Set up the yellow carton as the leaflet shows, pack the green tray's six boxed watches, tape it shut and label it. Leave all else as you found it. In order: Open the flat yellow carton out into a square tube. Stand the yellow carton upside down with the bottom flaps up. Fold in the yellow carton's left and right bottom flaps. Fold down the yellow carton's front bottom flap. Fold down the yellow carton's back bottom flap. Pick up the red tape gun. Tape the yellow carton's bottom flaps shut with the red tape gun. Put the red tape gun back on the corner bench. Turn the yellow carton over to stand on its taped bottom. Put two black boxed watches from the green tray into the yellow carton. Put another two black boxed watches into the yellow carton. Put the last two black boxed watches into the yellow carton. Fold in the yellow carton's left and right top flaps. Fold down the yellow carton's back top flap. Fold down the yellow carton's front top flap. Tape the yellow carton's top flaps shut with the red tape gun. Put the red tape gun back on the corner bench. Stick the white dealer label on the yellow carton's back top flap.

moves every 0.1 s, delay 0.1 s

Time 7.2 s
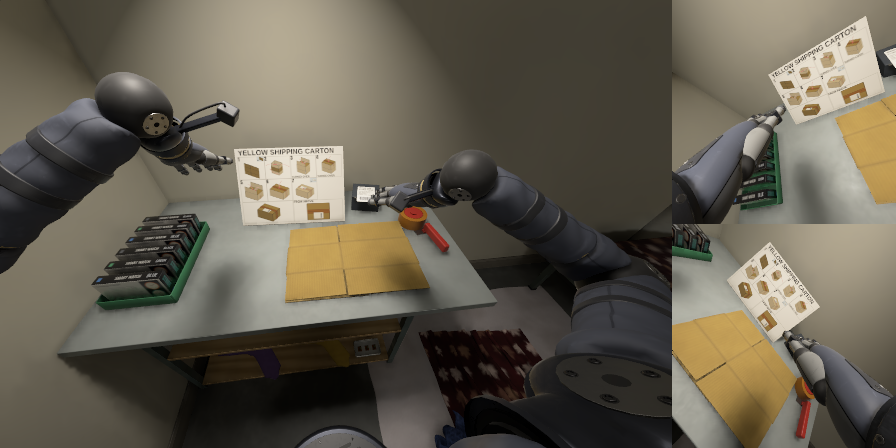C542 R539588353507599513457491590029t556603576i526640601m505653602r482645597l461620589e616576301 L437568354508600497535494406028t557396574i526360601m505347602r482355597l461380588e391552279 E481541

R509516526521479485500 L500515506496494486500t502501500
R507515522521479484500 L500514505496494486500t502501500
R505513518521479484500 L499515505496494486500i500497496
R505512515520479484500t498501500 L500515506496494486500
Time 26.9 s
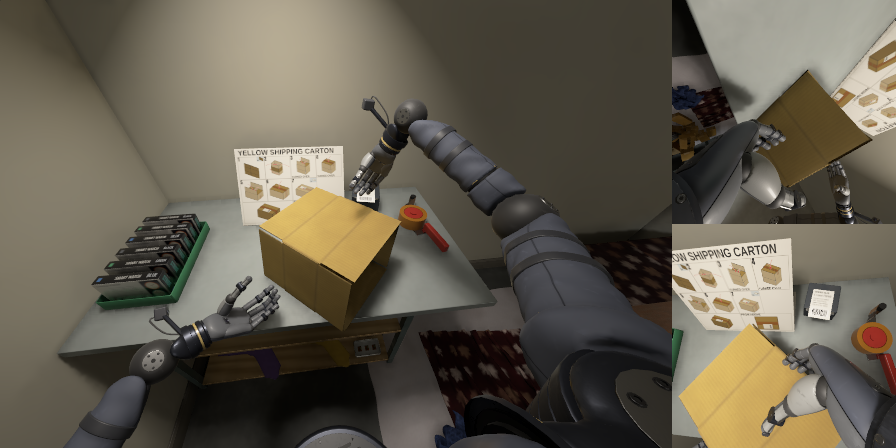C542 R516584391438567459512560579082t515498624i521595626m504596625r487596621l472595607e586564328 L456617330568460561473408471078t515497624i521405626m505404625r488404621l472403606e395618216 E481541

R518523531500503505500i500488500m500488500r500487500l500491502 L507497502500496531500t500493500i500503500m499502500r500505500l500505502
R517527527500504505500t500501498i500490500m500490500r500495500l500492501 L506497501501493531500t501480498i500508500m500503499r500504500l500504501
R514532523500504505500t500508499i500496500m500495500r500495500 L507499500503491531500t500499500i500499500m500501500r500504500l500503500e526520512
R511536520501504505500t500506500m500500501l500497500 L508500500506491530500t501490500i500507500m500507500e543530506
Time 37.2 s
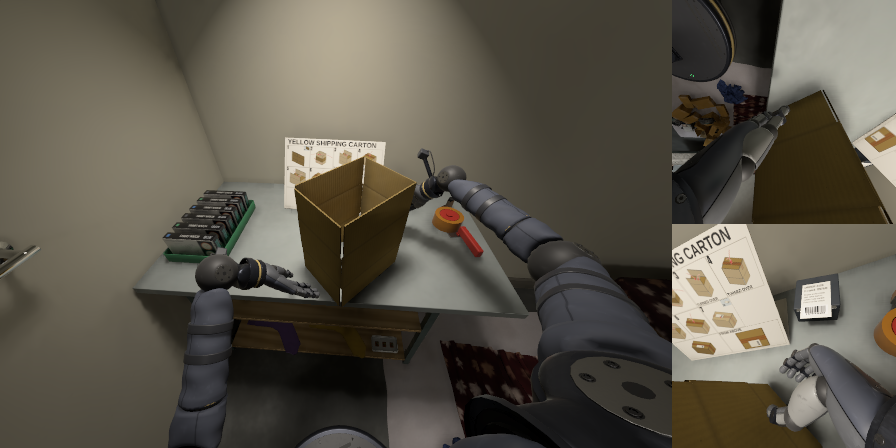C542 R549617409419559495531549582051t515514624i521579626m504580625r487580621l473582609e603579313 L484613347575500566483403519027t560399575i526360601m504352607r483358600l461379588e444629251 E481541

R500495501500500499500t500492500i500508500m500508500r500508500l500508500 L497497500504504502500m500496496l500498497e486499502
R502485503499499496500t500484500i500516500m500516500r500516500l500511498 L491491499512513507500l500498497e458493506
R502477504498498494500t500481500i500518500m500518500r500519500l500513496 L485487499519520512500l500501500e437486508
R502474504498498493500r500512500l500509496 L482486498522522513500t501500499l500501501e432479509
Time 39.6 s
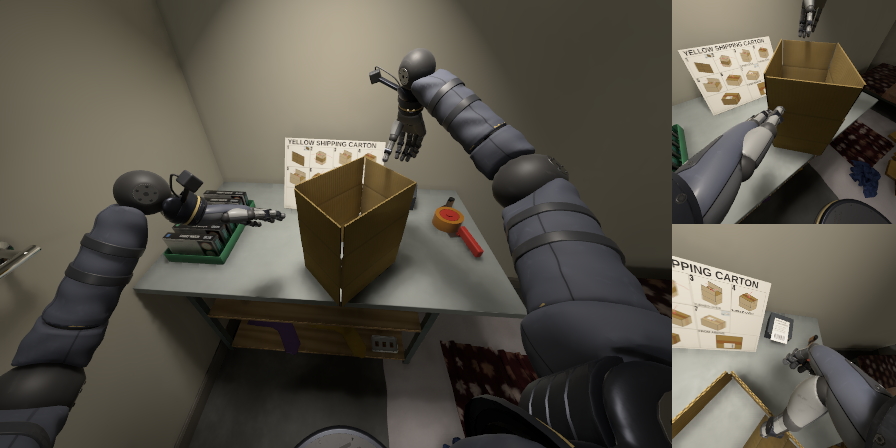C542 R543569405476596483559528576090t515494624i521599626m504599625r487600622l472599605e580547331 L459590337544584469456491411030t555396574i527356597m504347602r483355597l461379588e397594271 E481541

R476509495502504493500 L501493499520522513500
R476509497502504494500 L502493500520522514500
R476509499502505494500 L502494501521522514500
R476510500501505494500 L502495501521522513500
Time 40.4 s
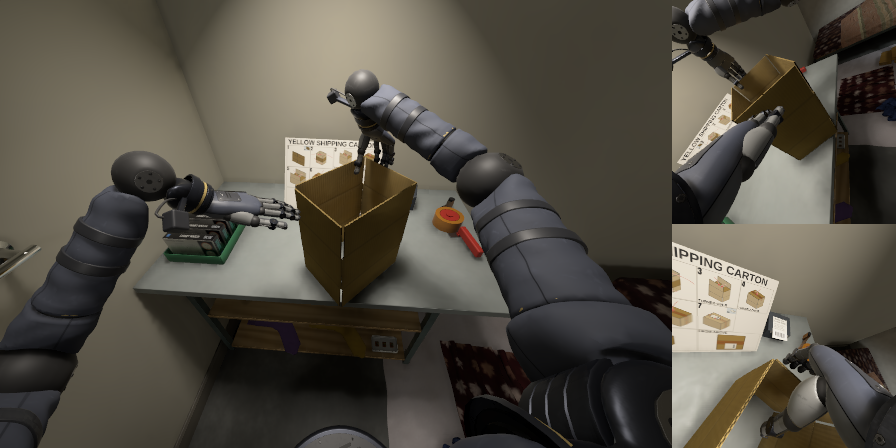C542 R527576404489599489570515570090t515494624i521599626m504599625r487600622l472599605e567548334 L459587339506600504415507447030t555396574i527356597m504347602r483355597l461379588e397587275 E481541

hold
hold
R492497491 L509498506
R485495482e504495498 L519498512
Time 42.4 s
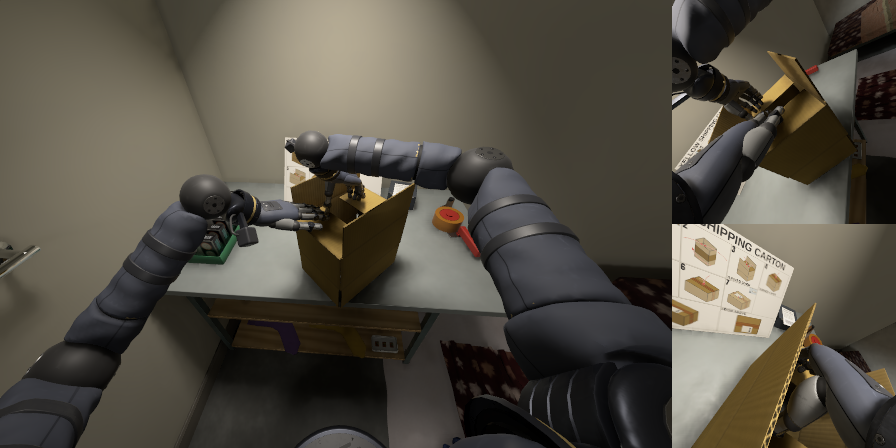C542 R505595385500600500571500570088t515495624i521598625m504598625r487600622l472599605e561546335 L477594345509599514422516439029t555396574i527356597m504349604r483355598l460379588e406593278 E481541

R499503500m501497501 L528471476512486496500
Rm501498501 L533474477513486496500
Rt501498500 L540481479513487497500l500501501e519494515
L546490483513487499500l500498497e528491520
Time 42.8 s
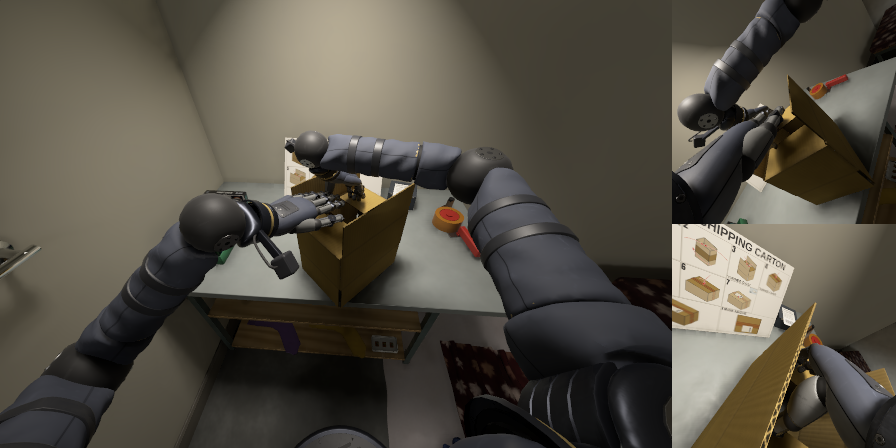C542 R505595385500600500571500571089t515495624i521599626m504598625r487600622l472599605e561546335 L490582335510593534438533429030t555396574i527356597m504346602r483355598l460379588e410595279 E481541

L549501490514487499500
Rm500499501 L550511495514486498500
L548518498513486497500e544508509
L543519499512487496500e535495511
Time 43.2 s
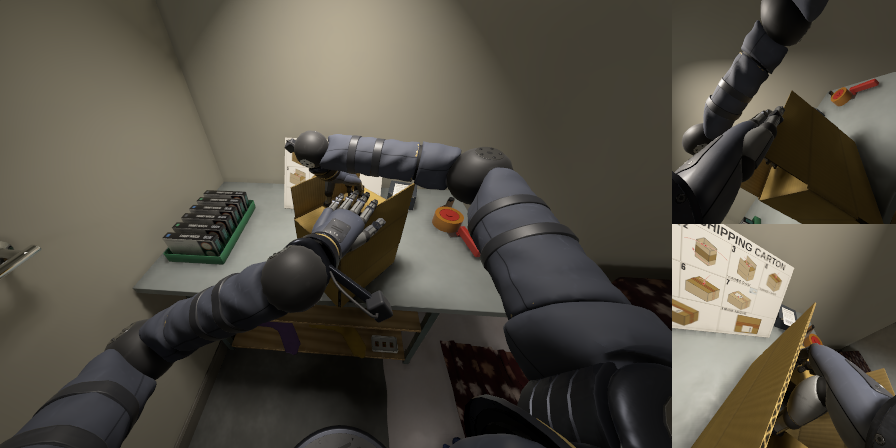C542 R505595385500600500571500571089t515494625i521599626m504598626r487600622l472599605e561546335 L511583331504585553453549426030t555396574i527356597m504346602r483355598l461380588e425595286 E481541

Rm499500500 L525512500508492497500e519491509
Rm499501500 L508504501
hold
Rt501499499m500502499
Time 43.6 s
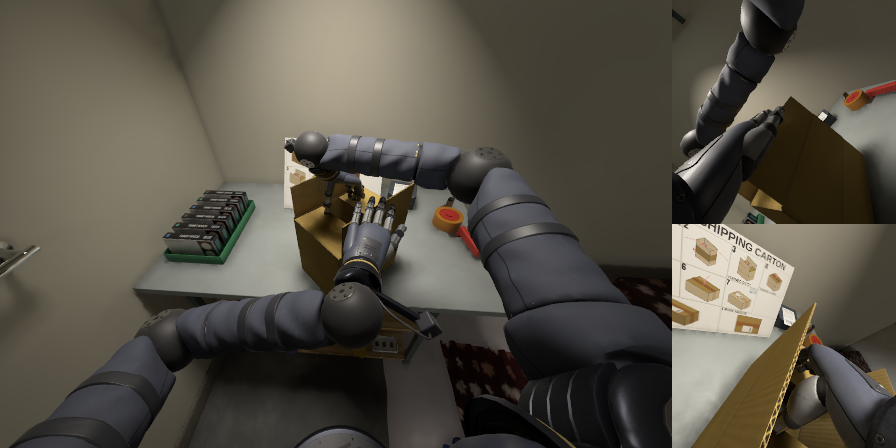C542 R505595385499600500571500571089t515494625i521599626m504598626r487600622l472599605e561546335 L520587332501579561463557427030t555396574i527356597m504346602r483355598l461379588e435593289 E481541

L500500500
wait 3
Rm500502500
hold
hold
Rt501499501m499502501 L497509500e493496500
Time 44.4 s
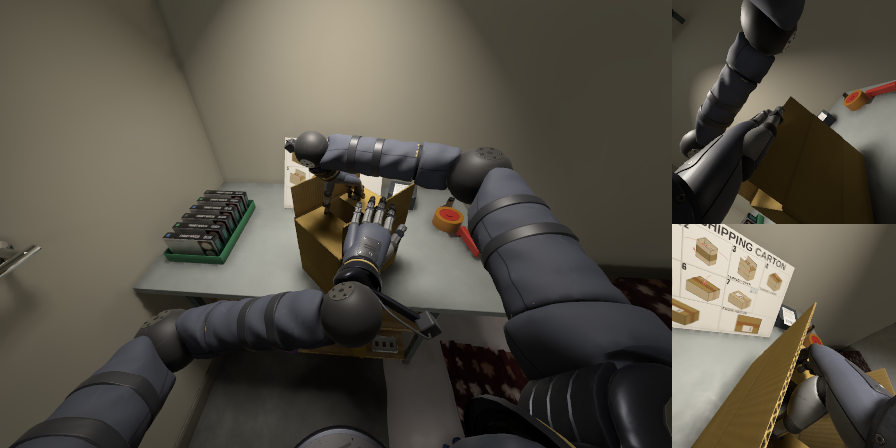C542 R505595385499600500571500571090t515494624i521599626m504599625r487600622l472599605e561546335 L520587332501579561462557427030t555396574i527356597m504346602r483355598l461379588e435593289 E481541

L493518501500499500500e485494500
L488517506e482497498
L485511512e482498497
Rt500502500i500499500m500499500 L484509516498498499500
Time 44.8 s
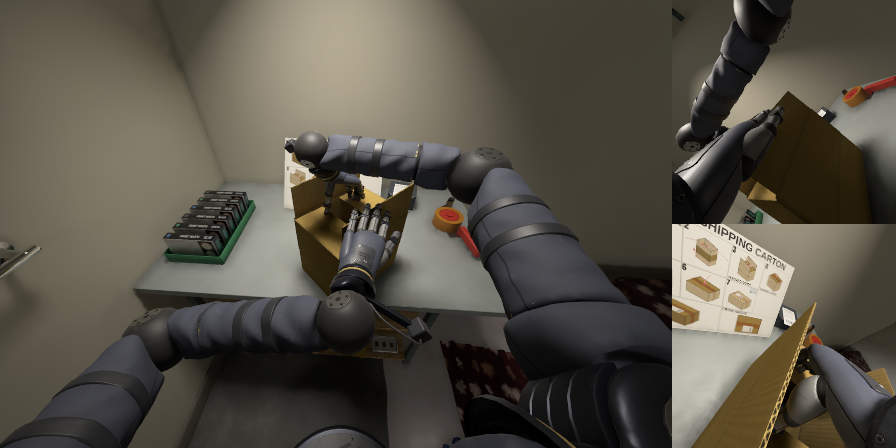C542 R505595385499600500571500571090t515494625i521599626m504599625r487600622l472599605e561546335 L517592332501579561463557427030t555396574i527356597m505345601r483355598l461378587e430592289 E481541

Rt500507501i500496501m500497500 L483509519495497498500r500501500l499499498
Rt499514502i500493501m500495500 L482511519494497497500
R501500502t499514502i500493501 L482514519493496497500m498503503r499500500
R504482505t499507501i500498500m500498500r500501500l500501499e501482498 L485517518493496497500r499500500
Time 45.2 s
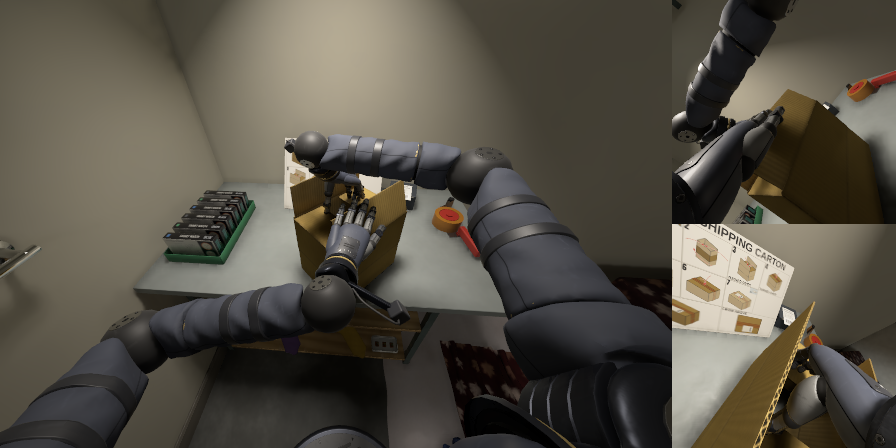C542 R505595385499600500571500571084t516498626i521595626m504598625r487600622l472599605e561546335 L511594339501581559465556425031t555396574i527356597m506344599r483355597l460377585e424592288 E481541

R508461507t500494499i500506499m500503500r500502500l500502499e502465495 L487518516493496497500m497504504l499500498
R513450505501501501500t500486497i500509499m500507500r500503500l500503498e507459492 L492513509m497505505r500501501l500500498
R519452499502503502500t500486497i500508499e515462489 L496508504r501501501l500500497
R530470486503507505500t500492498i500505499e533469485 Lm496504504
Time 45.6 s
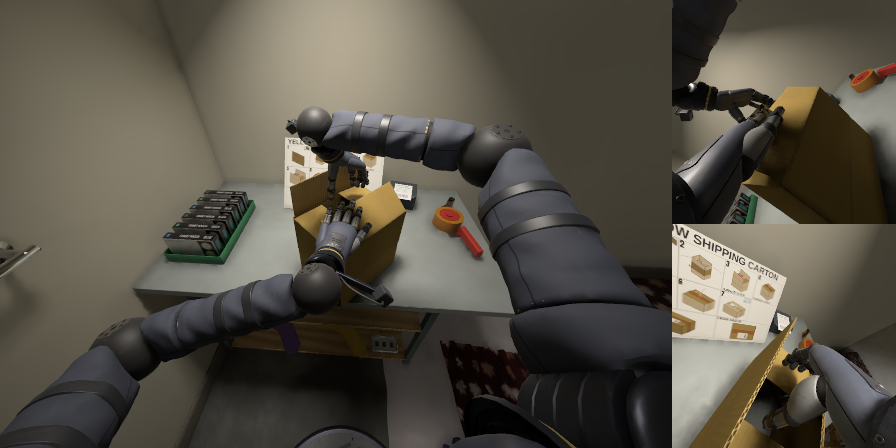C542 R508582387499600500571500570085t515499626i521598626m504599625r487602622l472600605e563535333 L506599344501584554469552420031t555396574i527356597m506344598r482355597l459377586e421593285 E481541

R540490474504510508500e549483483 Lm496504505l500499497
R545502467505512510500t500499500e558498481 Lm496506507r501501502l501500501
R543507467505512510500t500507501i500495500m500496500r500496500l500495502e555508481
R529520478503510507500t500514501i500486501m500488500r500488500l500488504e537514488 Lm496507508r501502503
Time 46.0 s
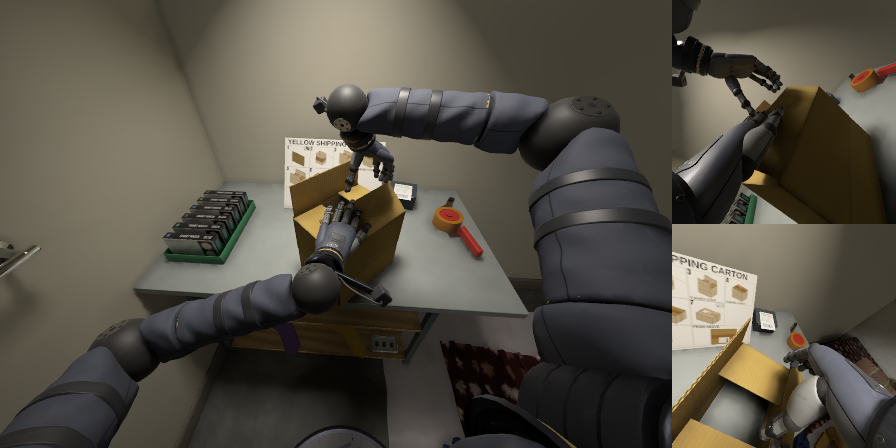C542 R523574378489599508579504561096t515491624i521603625m504602625r487603622l473599605e581526326 L506599345501584554470552420032t555396574i527356597m505343596r482354595l460376583e421593285 E481541

R513533492499506504500i500487500m500488500e516515497 L498501501m497507509l500500501
R498534505494503499500t500510500i500489500m500488500r500489500 L498487501m497508509r502503504
R490525512491500495500t500501500i499500500m500499500l499503499 L496473503497500499500r502502503e501484509
R488523514490499493500t502516500i500493500m500496500r500494500l499503499 L488471508496506497500m500503504e485482504
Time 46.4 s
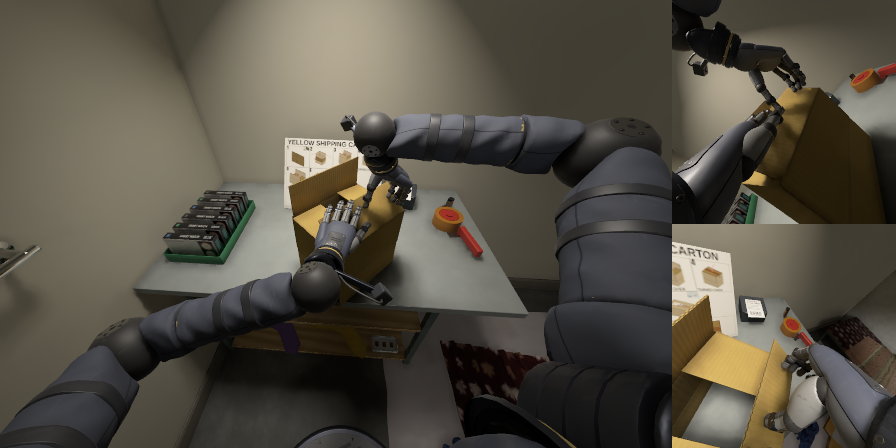C542 R530584372484598509585509552071t514503625i521588625m504590625r487591622l474584611e590532323 L506598345501585553470551419029t555396574i527356597m503348603r482355598l460377585e421593286 E481541

R489524513490499493500t503530497i500485500m500493499 L478480515495512496500m502497498r499499498l500500499e468485494
R492523510493499495500t504540493i500479499m500489499 L472485520495515494500m503496496r499498497l500500499e461486488
R495518507t505532492i500482497m500488498 L471486521495515494500
Rt500480502i500509500m500502501 L472486518495516494500r500498497
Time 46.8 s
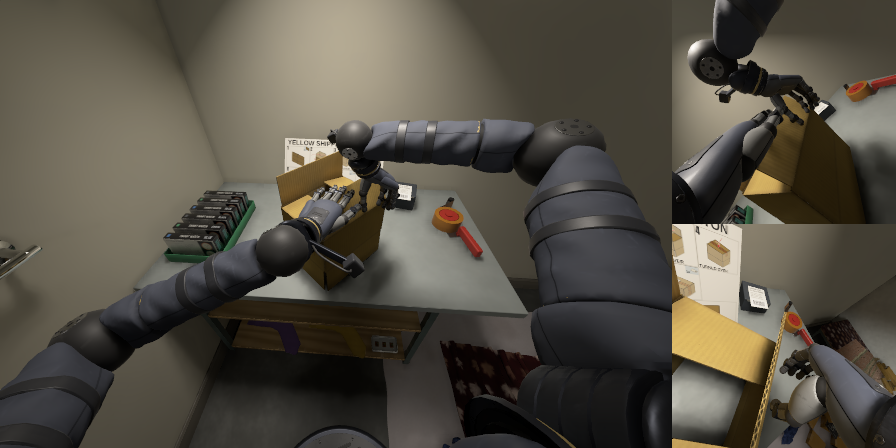C542 R527592377492600496585509552034t515530623i521575625m504582625r487585622l474583611e580534329 L499588349512587547461548421029t555396574i527356597m503348604r483356600l460377585e411586285 E481541

R501500499500500500500i501515501 L475486514495515494500
Rm500507501 L484491508497509495500l500500501
hold
L500501501r499498497
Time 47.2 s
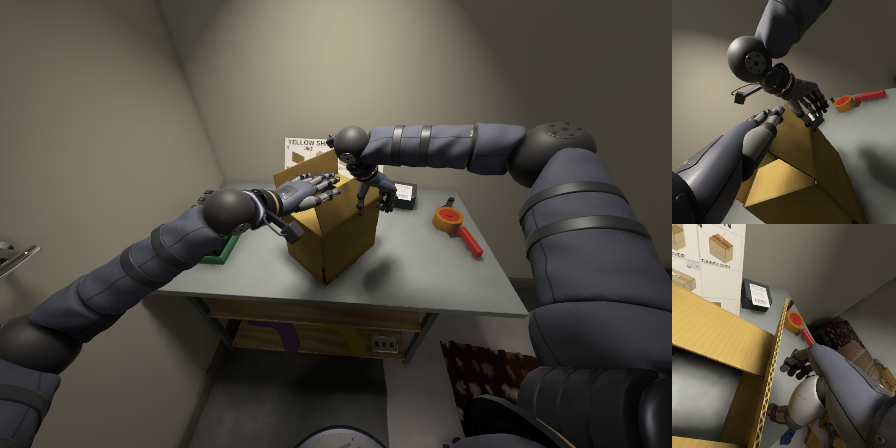C542 R527594377492600495585509552056t515513625i521583625m504584626r487585622l474583611e580535329 L490583355527588538450547427030t555396574i527356597m505347602r483357600l460377584e399579281 E481541

hold
Ll500499499
hold
L499500500r500497496
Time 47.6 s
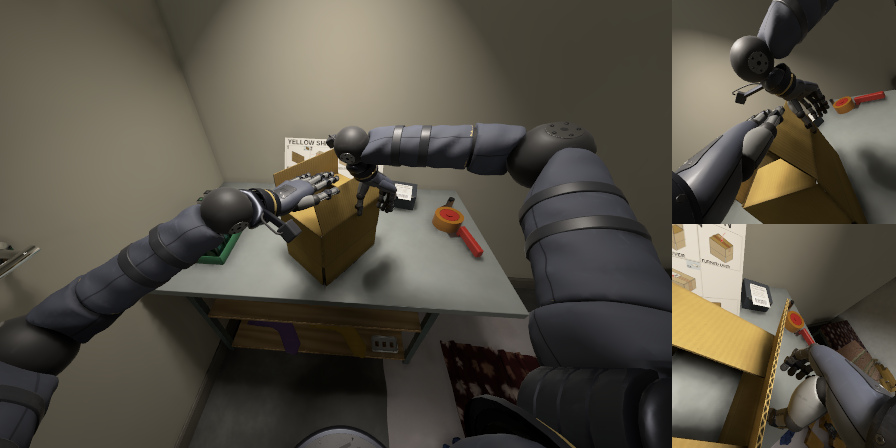C542 R527594377492600495585509552060t515510625i521584625m504584625r487585622l474583611e579534329 L489583355528588537450547427030t555396574i527356597m505347602r482358601l460377585e399579280 E481541

L496499503499503499500l500499499
L490498507498507497500
L485497509498510496500
L484496510498510496500
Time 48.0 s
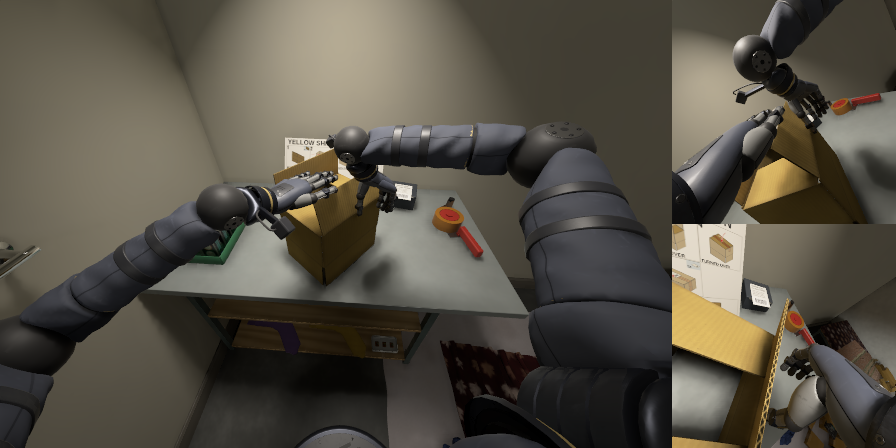C542 R526594377492600495585509552060t515510625i521584625m504584625r487585622l474583611e579535329 L488582357531588535447546429030t555396574i527356597m505347602r483358601l460376584e397578280 E481541

L484496510497510496500
R500500500 L485496510497510496500
L486498511497512495500
L486501513497514495500
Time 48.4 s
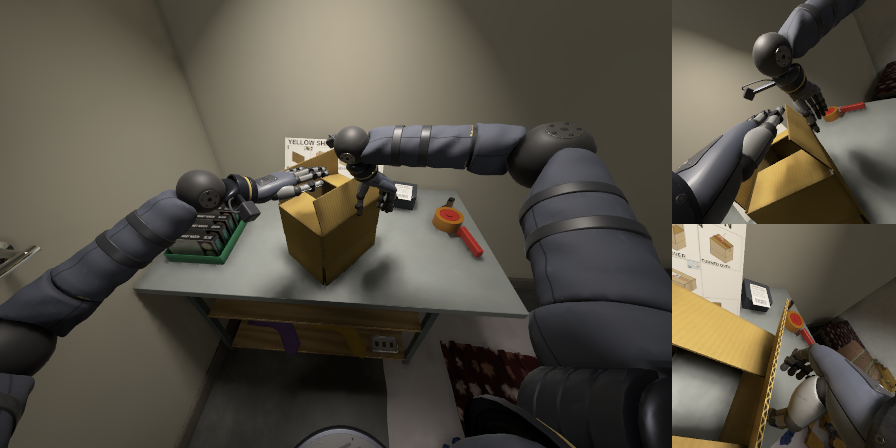C542 R527594377492600495585509552060t515510625i521584625m504584625r487585622l474583611e579535329 L482581361541588526440547435030t555396574i527356597m505347602r483358601l460376584e395575279 E481541

L486505514497515494500
L487506513497516494500
L490508513497516494500
L492508513498516494500
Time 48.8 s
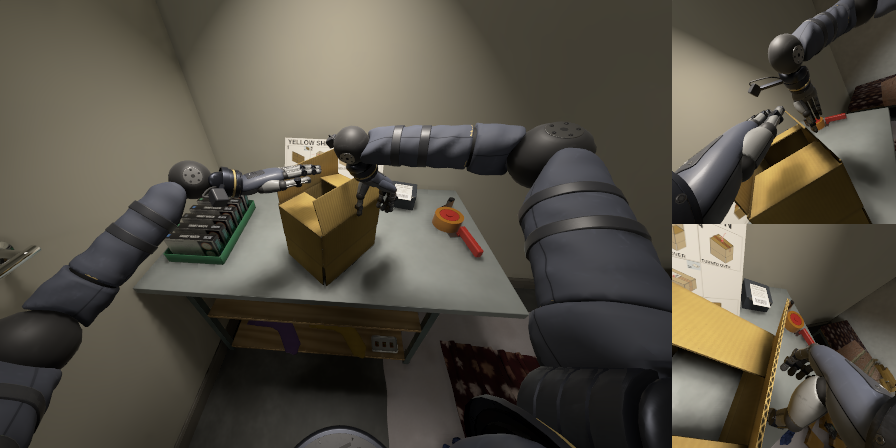C542 R526594377492600495585509552060t515510625i521584625m504584625r487585622l474583611e580534329 L476582366552585512431550447030t555396574i527356597m505347602r483358601l460375584e401578282 E481541

L495507508499511495500
L498503503500505498500
hold
hold
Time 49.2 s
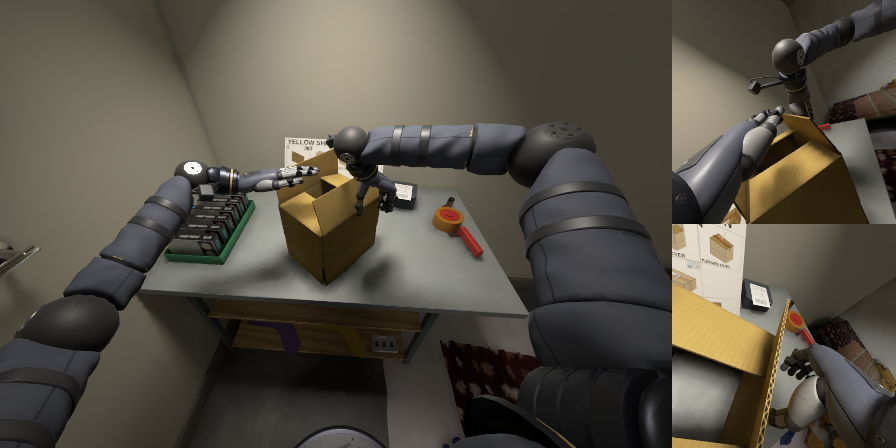C542 R526594377492600495585509552060t515510625i521584625m504584625r487585622l474583611e579534329 L474585369559581501427554458030t555396574i527356597m505347602r483358601l460375584e409578287 E481541

hold
hold
L500500500
R502500497 L501500498 B502500501
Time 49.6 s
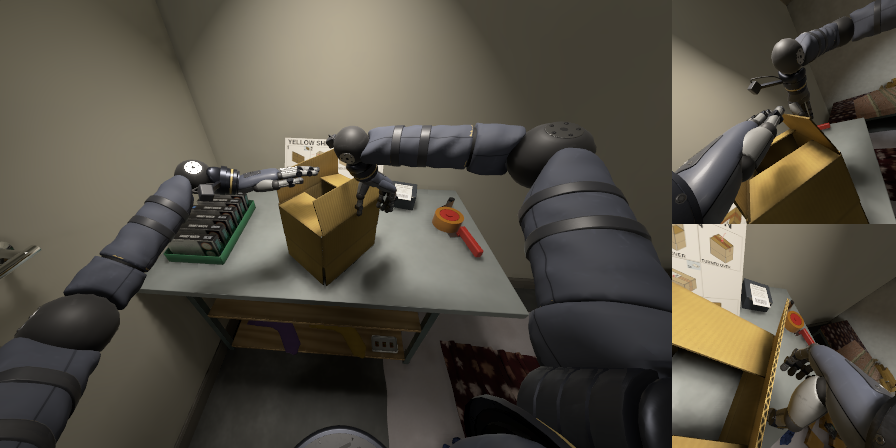C542 R526594377492600495585509552060t515510625i521584625m504584625r487585622l474583611e579535329 L474585369559581501427553458030t555396574i527356597m505347602r483358601l460375584e409578287 E481541

R503500494 L502500495 B504500502
R504500493 L504500493 B507500503
R505500492 L505500492 B510500504
R506500489500501499500 L506500490500501500500 B512500505
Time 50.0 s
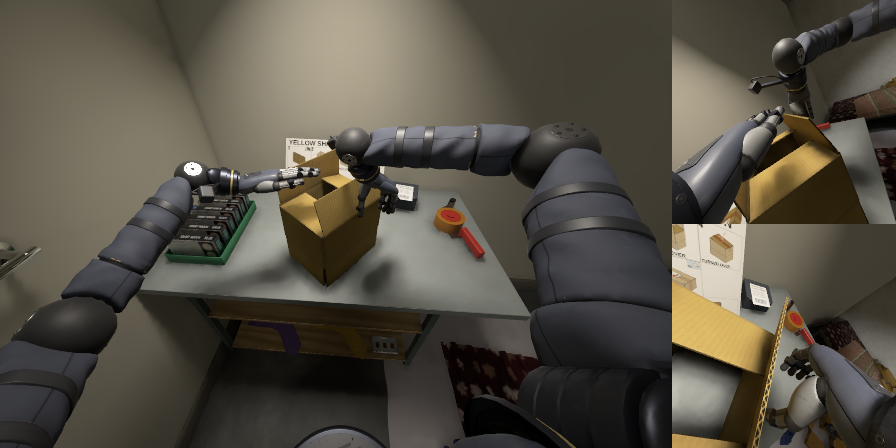C542 R528594375492600496585509552060t515510625i521584625m504584625r487585622l474583611e581535328 L475585367558581501427553458030t555396574i527356597m505347602r483358601l460375584e408579286 E481541

R507500487 L507501489 B513500506
R509500485500501500500 L509500487e493503495 B514500506
R510499484 L510499486500501500500e493502495 B515500506
R512500484500501500500 L511500486500502500500 B516500506
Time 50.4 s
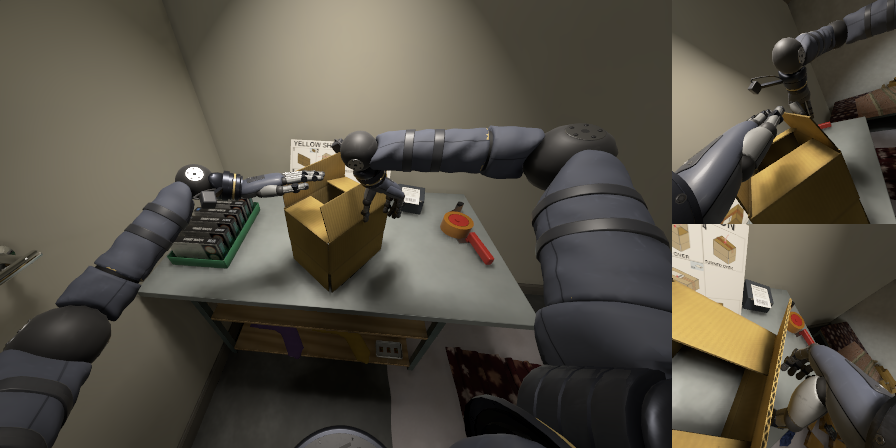C542 R531594370493600496585508551060t515510625i521584625m504584625r487585622l474583611e585535326 L478585362558581501426553458030t555396574i527356597m505347602r483358601l460375584e405581284 E481541

R512500485 L511501487 B515500506
R511500486499501500500 L511501488 B514500506
R510500487499502500500 L510500488500501500500 B512500505
R509499488 L509499489500502500500 B511500504
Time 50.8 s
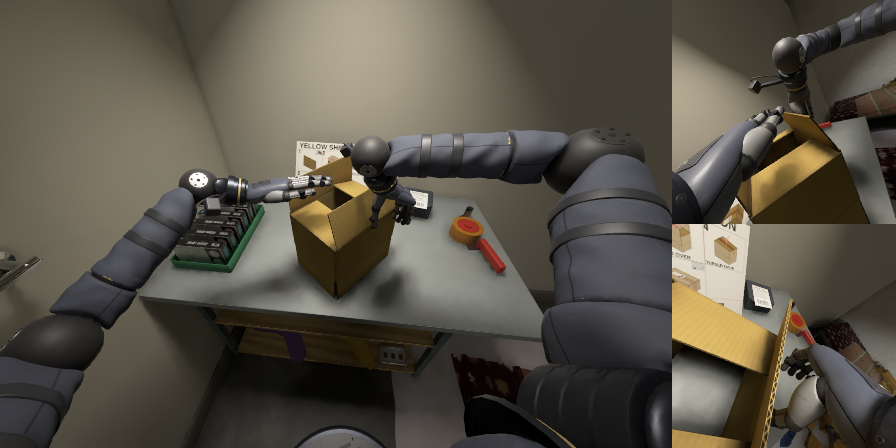C542 R535594363493600496586509550060t515510625i521584625m504584625r487585622l474583611e591535323 L483585357558581500426553459030t555396574i527356597m505347602r483358601l460375584e403583282 E481541

R508500490500501500500 L507499492 B509500504
R506500493 L506499495 B507500503
R504500496 L504500497
R503499497500501500500 L503500498500501500500
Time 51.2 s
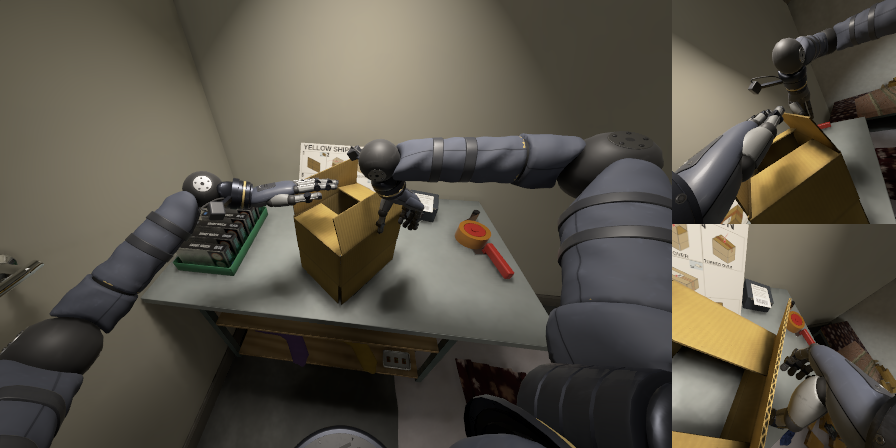C542 R539594359492600496587509549060t515510625i521584625m504584625r487585622l474583611e595535321 L486585353558581499425553461030t555396574i527356597m505347602r483358601l460375584e403584281 E481541

L503499499
R502499499
L501500501
hold
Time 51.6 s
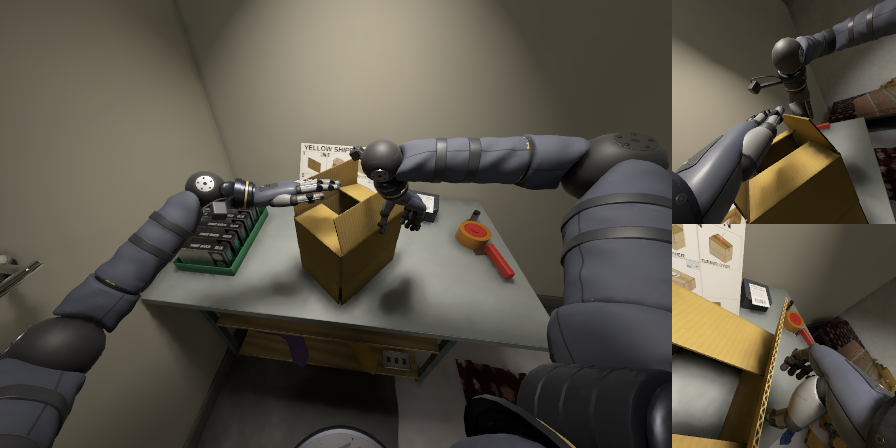C542 R539594359492600496587509548060t515510625i521584625m504584625r487585622l474583611e596536321 L487584353558581498425553461030t555396574i527356597m505347602r483358601l460375584e404584282 E481541

hold
hold
R510480512498497500500t500498500i500502500m500502500r500502500l500502499e504485493 L507501496502493503500
R519461526496494500500t500489500i500511500m500510500r500510500l499513496e507479489 L514502492505486505500
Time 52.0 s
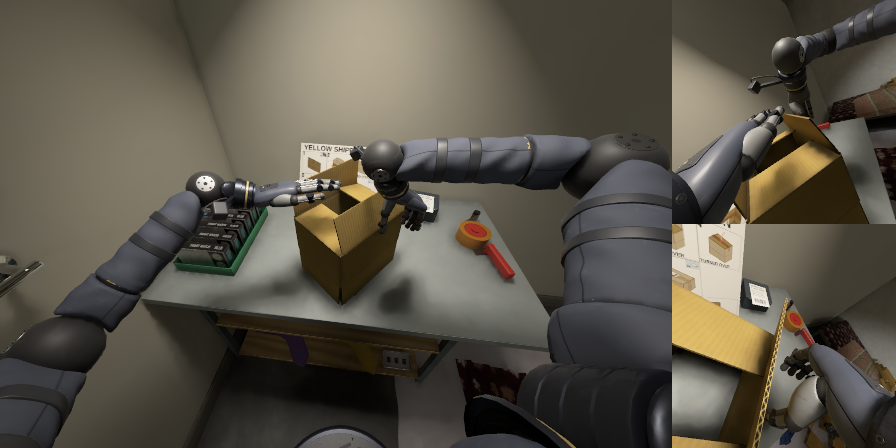C542 R540594358492600496587509548060t515510625i521584625m504584625r487585622l474583611e596536321 L487585353558581498425553461030t555396574i527356597m505347602r483358601l460375584e404584282 E481541

R519450532496492501500t500485500i500513500m500515500r500514500l499512496e505475488 L517501488506484505500
R512451532497491501500i500512500m500512500r500512500e496476493 L517500488506484505500
R493455532499489501500l499507497e484478501 L517501489506484506500
R474464530501487501500l499507497 L517502490506484505500
